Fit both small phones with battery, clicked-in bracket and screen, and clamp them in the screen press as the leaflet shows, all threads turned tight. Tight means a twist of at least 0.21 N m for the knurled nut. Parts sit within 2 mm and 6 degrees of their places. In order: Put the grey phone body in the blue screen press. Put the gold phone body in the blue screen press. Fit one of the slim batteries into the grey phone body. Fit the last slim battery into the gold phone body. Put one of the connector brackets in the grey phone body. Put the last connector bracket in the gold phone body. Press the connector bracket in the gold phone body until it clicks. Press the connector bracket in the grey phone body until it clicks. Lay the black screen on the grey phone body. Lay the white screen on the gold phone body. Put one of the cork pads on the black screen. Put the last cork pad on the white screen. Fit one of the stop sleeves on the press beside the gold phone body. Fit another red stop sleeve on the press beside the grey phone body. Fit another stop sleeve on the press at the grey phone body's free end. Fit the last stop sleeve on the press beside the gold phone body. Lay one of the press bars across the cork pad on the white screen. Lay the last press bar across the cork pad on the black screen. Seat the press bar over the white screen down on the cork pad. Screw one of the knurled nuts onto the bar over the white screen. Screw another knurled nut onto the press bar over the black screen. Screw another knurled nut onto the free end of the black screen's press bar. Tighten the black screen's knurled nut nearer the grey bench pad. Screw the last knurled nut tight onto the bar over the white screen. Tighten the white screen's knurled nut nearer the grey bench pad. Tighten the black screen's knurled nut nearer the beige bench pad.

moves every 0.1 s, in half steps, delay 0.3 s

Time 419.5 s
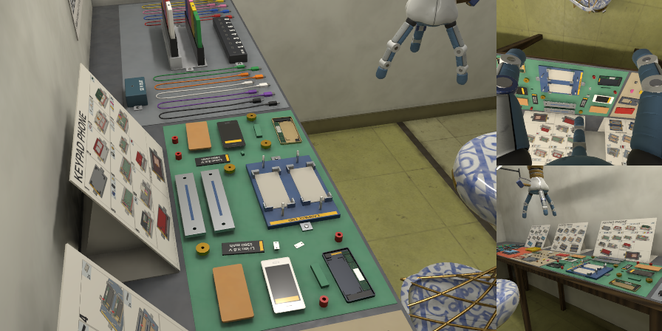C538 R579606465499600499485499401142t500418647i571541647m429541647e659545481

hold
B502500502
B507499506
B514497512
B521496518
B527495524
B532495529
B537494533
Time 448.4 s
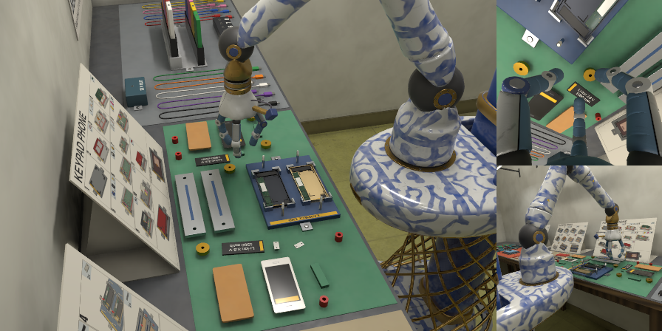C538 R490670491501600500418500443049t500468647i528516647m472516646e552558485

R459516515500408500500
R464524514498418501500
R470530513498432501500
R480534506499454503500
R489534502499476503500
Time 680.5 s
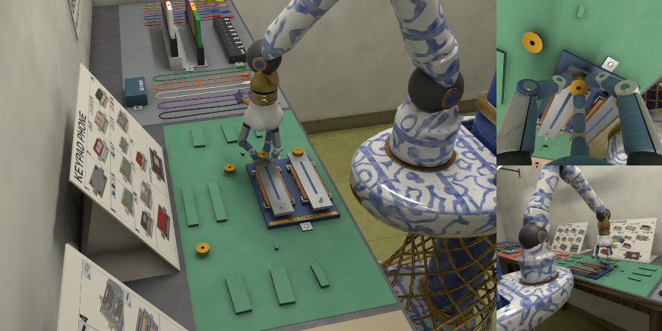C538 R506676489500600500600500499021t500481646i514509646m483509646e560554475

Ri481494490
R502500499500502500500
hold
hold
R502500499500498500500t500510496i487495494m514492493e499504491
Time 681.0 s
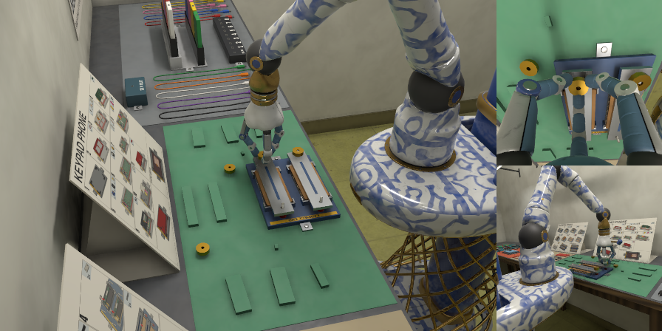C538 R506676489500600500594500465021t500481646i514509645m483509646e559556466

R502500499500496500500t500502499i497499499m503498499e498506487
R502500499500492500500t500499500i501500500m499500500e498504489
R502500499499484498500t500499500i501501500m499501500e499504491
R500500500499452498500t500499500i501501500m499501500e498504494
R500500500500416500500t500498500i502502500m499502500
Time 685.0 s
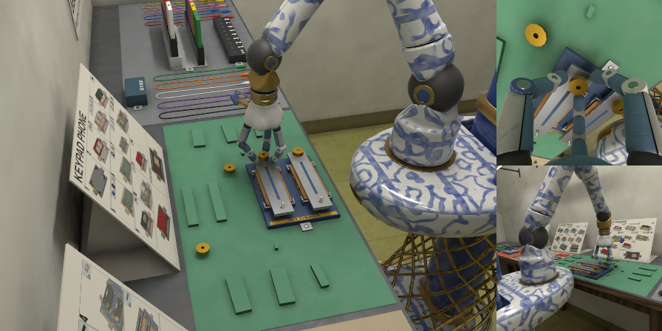C538 R506676489500600500595500531036t500474647i523513646m478513647e561557510

Rt500505500i497498501m504498500
Rt500505500i496498500m504498500
Rt500505500i495497500m504498500
Rt500503500i495497500m504498500
Rt500500499i495497500m504498500
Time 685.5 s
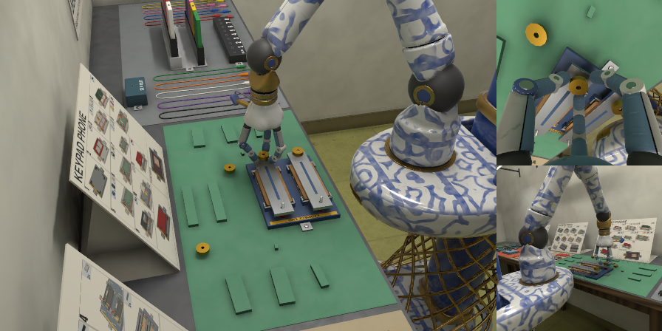C538 R506676490500600500595500530029t500478647i520512647m480511647e561557510

Ri495497500m501500500
Rt500508497i493496496m507496496
Rt500515495i486492492m515492492
Rt500514495m515491492
R502498499500508500500i486493492e498502508
R502500499500548500500t500513494i484492491m516490491e499502506
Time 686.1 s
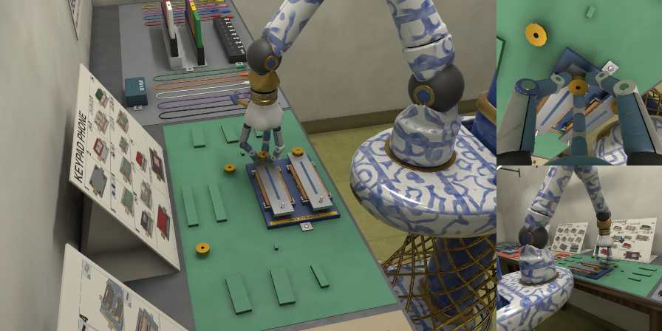C538 R506676490500600500595500530022t500481647i516508647m483510646e561557510

R502500499502590499500t500515493i483491490m517489490
R501498497502608499500t500516493i481491489m519488489
R501500497502614499500t500517492i480491488m519487488
R501500497500614500500
R501500497500612500500t500516492
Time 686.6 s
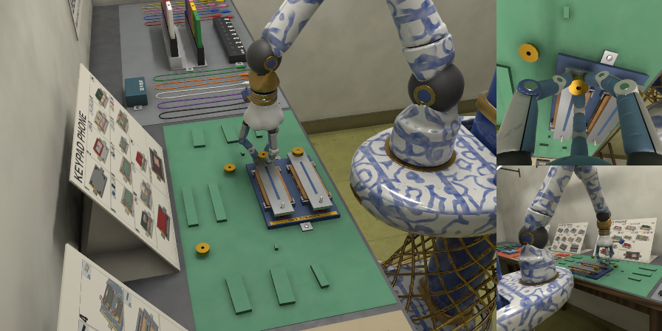C538 R506676489500600500596500474021t500482647i516508646m484510646e561556508

R501498497502612499500
R501498497502614499500
R499500498502614499500
R499500498502612499500
R499498498503612501500
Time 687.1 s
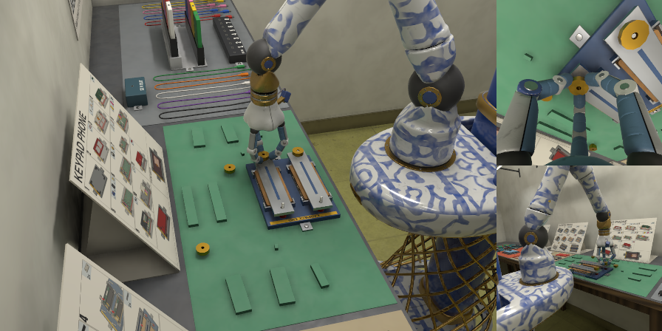C538 R506676489500600500521500402021t500482646i516508646m484510646e561554499

R499498498501612502500
R497500499500614500500
R497500499500614500500
R498498501502614499500
R498498501503614501500i480492488m518486488
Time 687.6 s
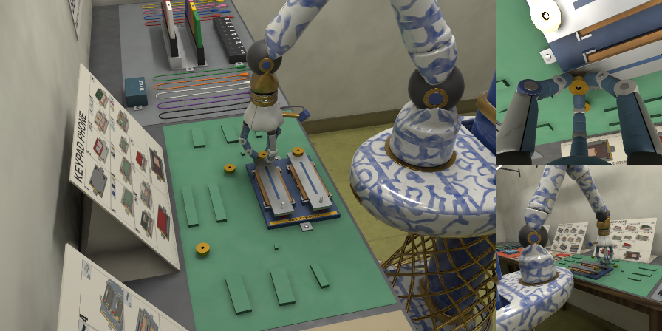C538 R506676489500600500424500435021t500482646i516508646m484510646e560554493

R498500501501612502500
R498498501501612502500
R499498503502612499500
R499498503500612500500
R501498502501614502500
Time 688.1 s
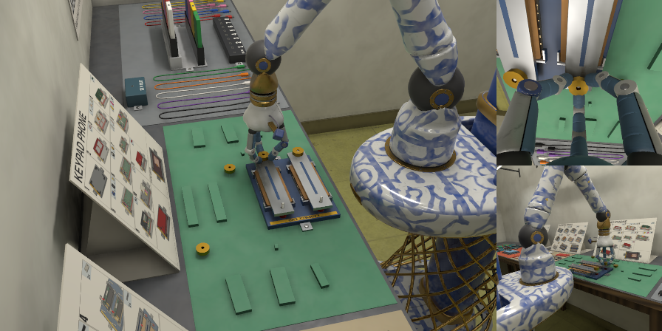C538 R505676489500600500407500538021t500482646i515508646m483509646e560554486

R501498502503614501500
R501498502503612501500
R504498502503612501500
R504498502501612502500
R503498501501614502500
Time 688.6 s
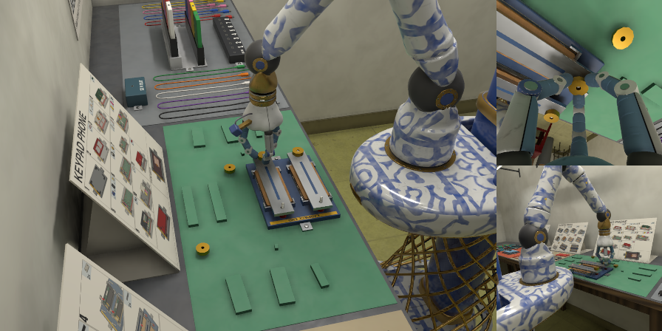C538 R505676489500600500490500599021t500482646i515508646m483509646e560554481

R503498501502612499500
R503498501502612499500e501502483
R504498499503612501500
R504498499503612501500
R503498498502614499500
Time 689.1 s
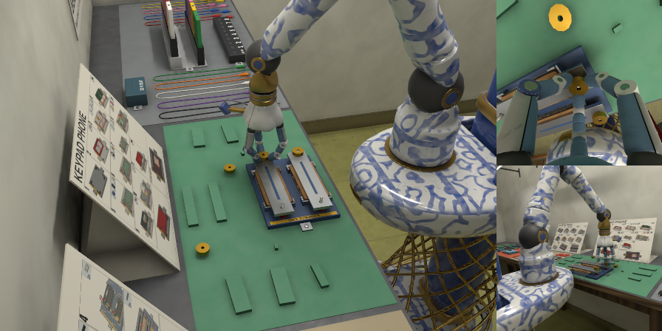C538 R505676489500600500583500555021t500482646i515508646m483509646e560555475

R502498499500606500500e496514443
R502498499501564502500
R502498499503522501500
hold
Ri481492489
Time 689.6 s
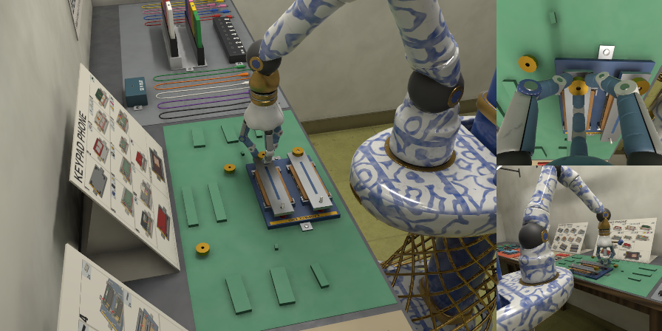C538 R506676489500600500594500466021t500481646i515508646m483509646e559557465

Rt500512495i485494493m515490492
R500498500499496498500t500504499i495498498m505496498e500502493
Rt500499500i501500500m499500500e498504489
R502498499500494500500t500499500i501500500m499500500
R502498499500484500500t500498499i501501499m499501499e501502494
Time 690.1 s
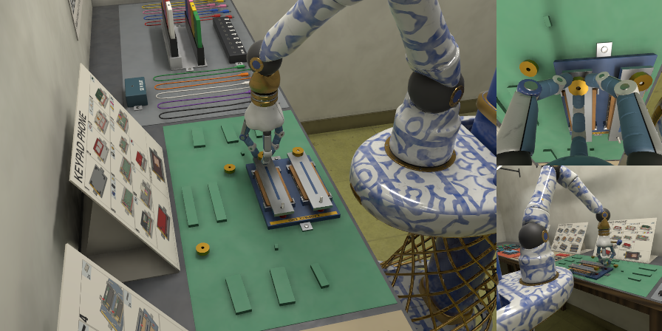C538 R506676489500600500594500465022t500481647i515509646m482509647e559558464

R500500500500450500500t500498499i501501499m498501499
R500500500499416498500t500496500i505503500m496503500
R501498502499398498500t500496500
R498498501500390500500i504502501
R497500499498388501500m499501500e502490539
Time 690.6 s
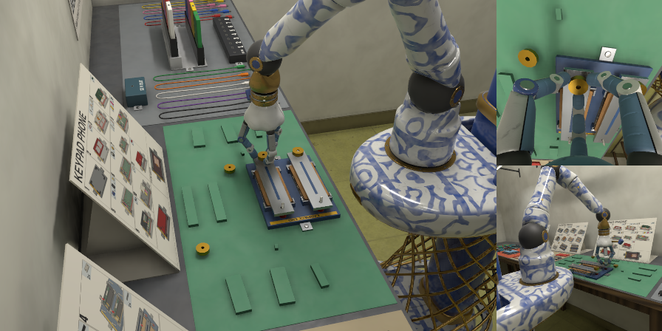C538 R506676489501600500600499502029t500477647i518510646m480510646e559557465

R500500500497386499500m500501500
R500498500499388498500i501501500
R499498498499388498500
R498500501497388499500
R498500501497386499500
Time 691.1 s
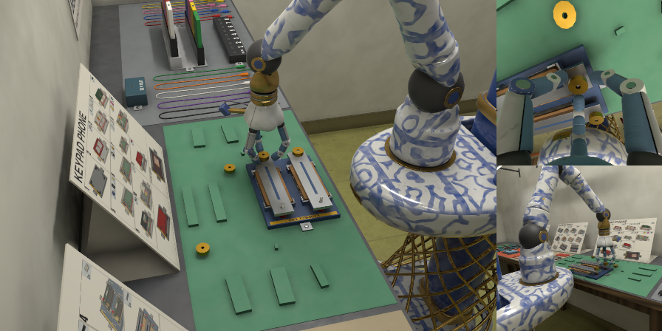C538 R506676489500600500545500589036t500474647i522512647m477513646e560555474

R500500500499388498500
R499500498499388498500
R500500500497388499500
R500498500497388499500
R499498498498388501500
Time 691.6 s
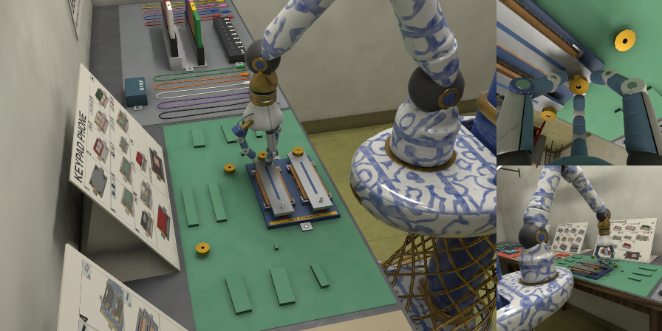C538 R505676489501600500442500582036t500474647i522513647m478513646e560554481

R499500498498388501500
R502500499499388498500
R502500499499386498500
R500500500497388499500
R501500502497388499500
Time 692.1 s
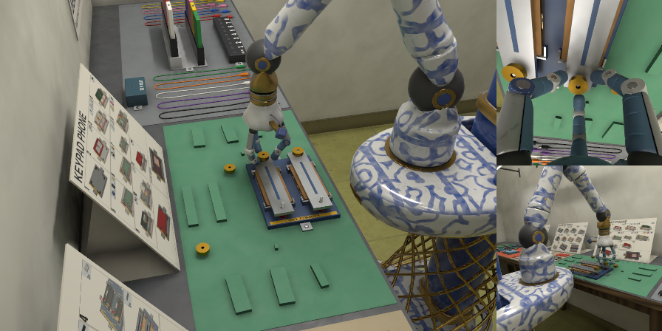C538 R505676489500600500401500488036t500474647i522513647m478513646e560553486

R502500499500386500500
R502500499500388500500
R500500500497388499500
R501500502497388499500
R501500502500388500500
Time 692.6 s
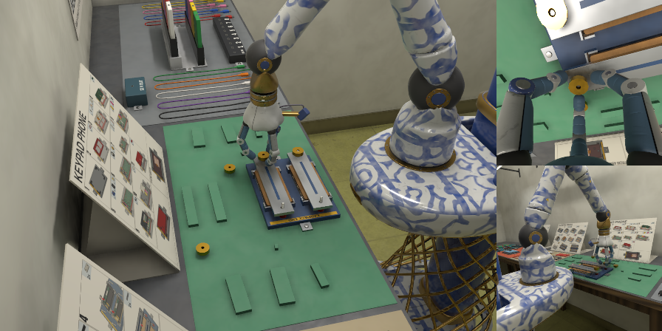C538 R506676489500600500465500406036t500474647i522513647m478513646e561554492

R502500499500388500500
R500500500498388501500
R501500502497388499500
R501500502499388498500
R501500502498386501500
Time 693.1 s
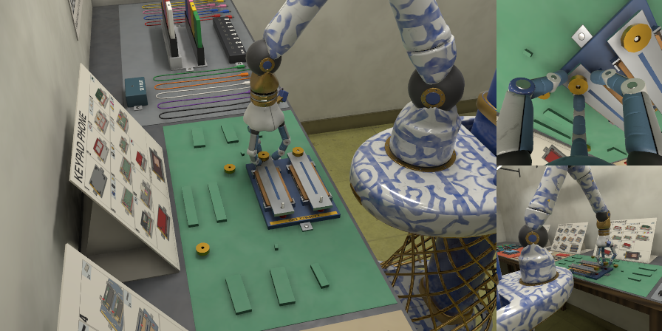C538 R506676489500600500566500425036t500474647i522513647m478513646e561554498

R501502502498388501500e501510542
R500500500498396501500e498520563
R498498501498436501500
R498498501500478500500
hold
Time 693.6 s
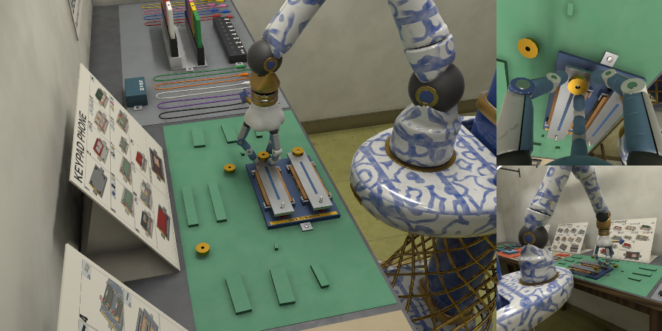C538 R506676489500600500598499522036t500474647i522513647m478513646e561557510

hold
Rt500503500i498498500m502499500
Rt500505500i496497500m504498500
Rt500505500i496497500
Rt500505500i495498500m504498500
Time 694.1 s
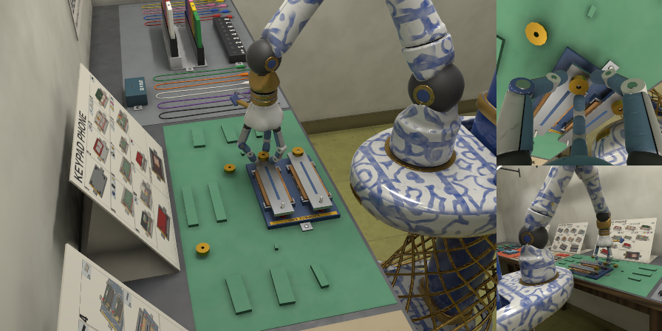C538 R506676489500600500595499531035t500474647i522513647m478513646e561558511

Rt500505500i495498500m504498500
Rt500500499i495498500m504498500
Rt500499499i500500499m504497500
Rt500506498i495497497m504497498
Rt500513496i487492493m511494494
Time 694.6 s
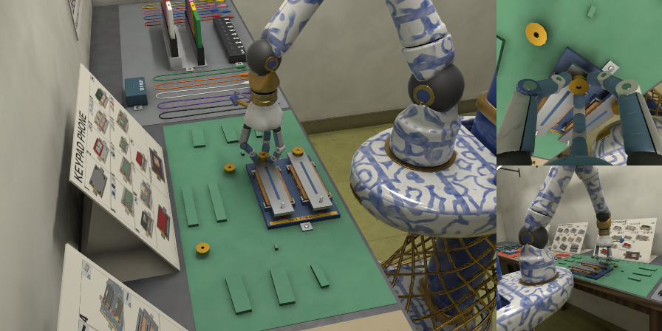C538 R506676489500600500595499531025t500479647i517510648m483510647e561558511

Rt500515495i484491492m514492492
R500500500500508500500e499504510
R502500499500548500500t500512494e500502507
R502500499500592500500
R502500499500610500500t500513494i484490492m514490492
R502500499502612499500t500515493i483489490m515489490
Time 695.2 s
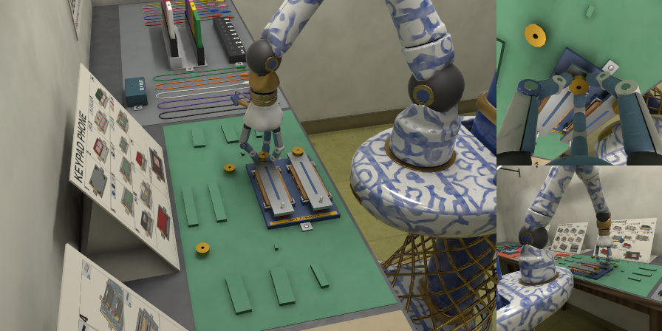C538 R506676489500600500599500515021t500481647i516510646m485510646e561558512

R500500500502614499500t500516492i481489489m517488489
R499500498502612499500t500517492i480489488m518488489
R499500498502612499500
R500500500503612501500i480488488
R500500500501612502500
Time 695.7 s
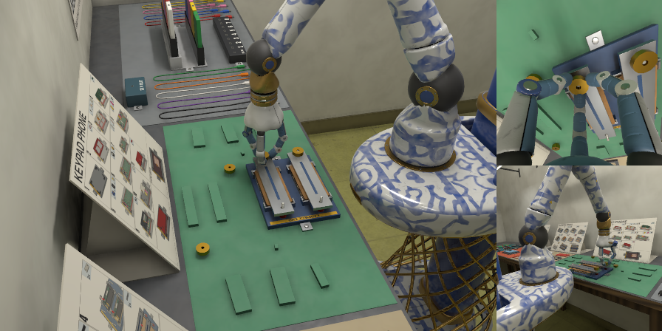C538 R506676489501600500560499420021t500481646i516509646m485510646e561555503

R500500500500614500500
R500500500502612499500
R500500500502612499500m517487489
R500500500500614500500
R500500500501614502500
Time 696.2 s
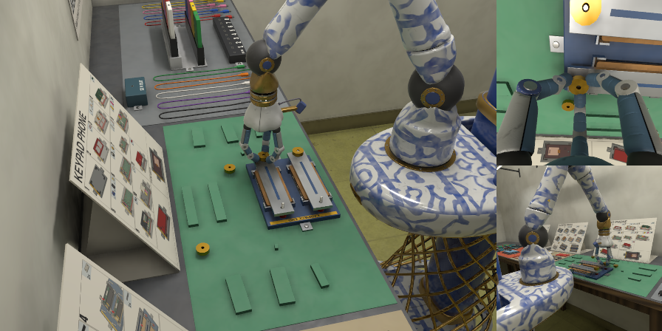C538 R506676489500600500458500409021t500481646i516509646m485510646e560554496

R500500500503612501500
R500500500502612499500
R500500500500612500500m516486489
R500498500501612502500
R500498500503612501500
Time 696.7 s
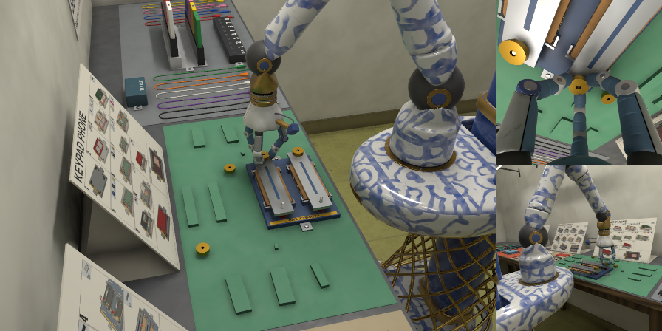C538 R505676489500600500400500495021t500481646i516509646m485510646e560554489

R500500500502612499500
R500498500500612500500
R500498500501614502500
R502498499503614501500
R502498499503612501500
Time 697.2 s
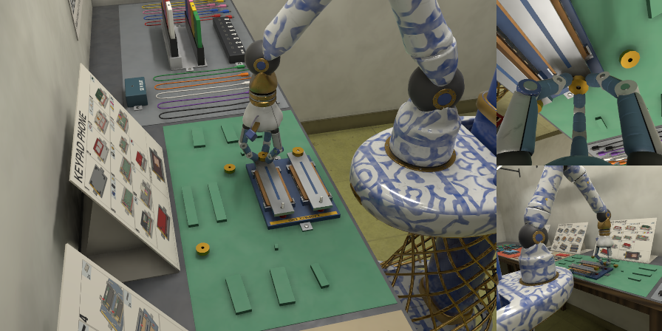C538 R505676489501600499449501586021t500481646i515509646m485509646e560554484

R500498500503610501500
R503498501501612502500i482487489
R502498499501614502500e502502484
R500498500502612499500
R500498500502612499500
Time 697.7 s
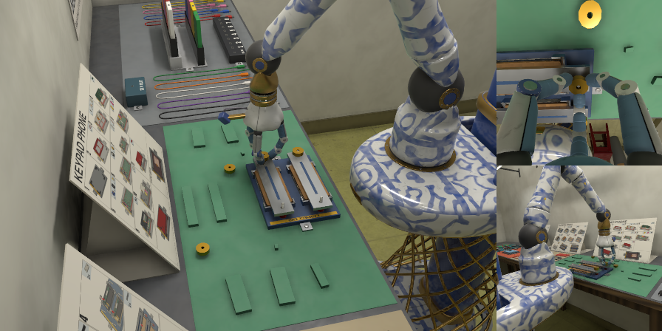C538 R506676489500600500552500585021t500481646i516509646m485509646e560554477

R502498499503612501500
R503498501503614501500
R501498502501606502500e497514447
R500498500500564500500
R500498500500520500500
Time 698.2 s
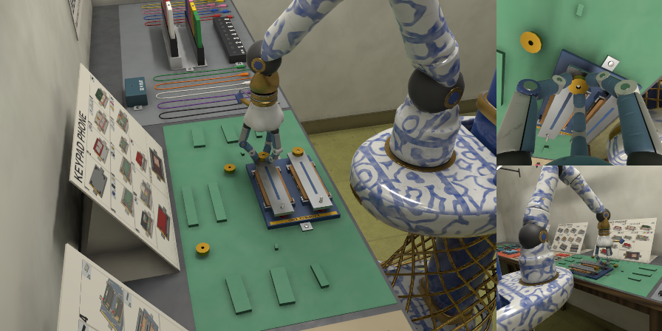C538 R506676489500600500600500494021t500481647i516509646m485509646e560555471

R499498503500504500500
Rt500512495i488491493m511489493
Rt500510496i490492495m509491495
R501498502500498500500t500504498i496497498m503497498e501504490
R501498502500496500500t500499500i501500500m500501500e500504486
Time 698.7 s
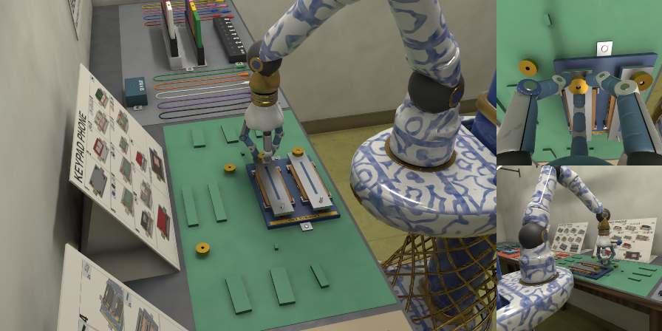C538 R506676489500600500594500465021t500481647i516509646m484509646e559557465

R500498500502494499500t500499500i501501500m500501500e499504491
R500500500500484500500t500499500i502501500m499501500e499504491
R500500500500452500500t500498499m499501499e500502493
R501498502499420498500t500495499i505502499m496502499
R500498500499402498500t500494500m496502500
